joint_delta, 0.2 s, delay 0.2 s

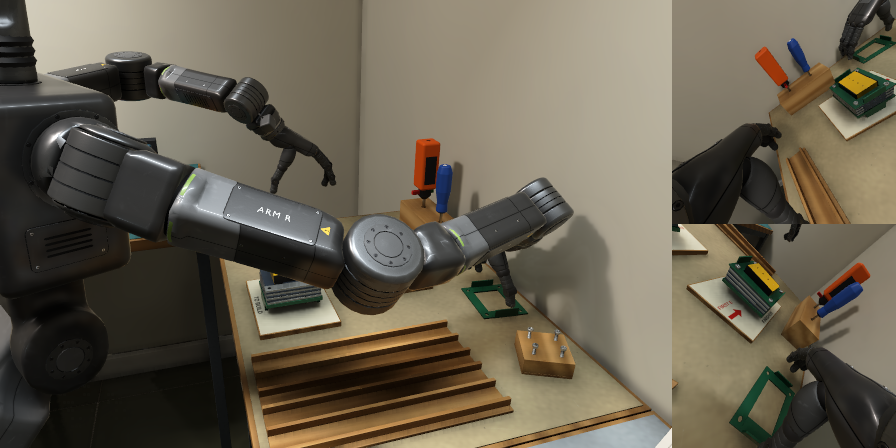R joints 63 47 -41 47 93 -75 -77, 594 -438 37, 12 -4 -99, 49 87 2, 96, tips 15 -19 119, 21 113 120, 4 102 126, -13 114 118, -27 109 99. L joints 98 25 -96 99 60 -60 59, 532 -6 128, 3 -2 -100, -90 44 -3, 96, tips 15 21 119, 21 -113 120, 3 -99 125, -13 -114 118, -28 -111 97. Torso joints 257. Base. Camera -181 -799 529, 65 63 -42, 70 -72 0

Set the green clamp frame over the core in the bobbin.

R488488504475500513475500t500500500i500501500m500500500r500500500l499501499 Lt500500500m500500500r500500500l499499499 B500500500
